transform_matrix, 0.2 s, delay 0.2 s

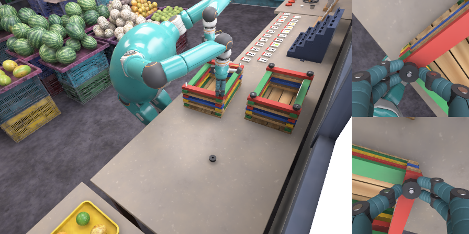R 508 -162 954, 0 -1 -100, 27 -96 1, 20, tips 0 -19 145, 12 18 146, -12 19 147. L 349 117 953, -1 1 -100, 69 -73 -1, 21, tips 0 19 145, 12 -18 146, -12 -19 147. Base. Camera 745 -940 1585, -39 61 -69, 89 45 -10
right matrix: 0.964 0.265 -0.005 0.508 0.265 -0.964 -0.008 -0.162 -0.006 0.006 -1.000 0.954; gripper: 0.020; thumb: 0.000 -0.019 0.145; index: 0.012 0.018 0.146; middle: -0.012 0.019 0.147
left matrix: 0.725 0.688 -0.008 0.349 0.688 -0.725 0.006 0.117 -0.002 -0.010 -1.000 0.953; gripper: 0.021; thumb: 0.000 0.019 0.145; index: 0.012 -0.018 0.146; middle: -0.012 -0.019 0.147
base: 0.000 0.000 0.000

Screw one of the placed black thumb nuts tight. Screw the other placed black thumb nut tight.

right matrix: 0.801 -0.599 -0.004 0.509 -0.599 -0.801 -0.009 -0.163 0.002 0.009 -1.000 0.954; gripper: 0.006; thumb: 0.000 -0.013 0.143; index: 0.012 0.014 0.145; middle: -0.012 0.015 0.145
left matrix: 0.990 -0.143 0.000 0.346 -0.143 -0.990 0.002 0.117 0.000 -0.002 -1.000 0.953; gripper: 0.005; thumb: 0.000 0.010 0.142; index: 0.012 -0.012 0.144; middle: -0.012 -0.011 0.144
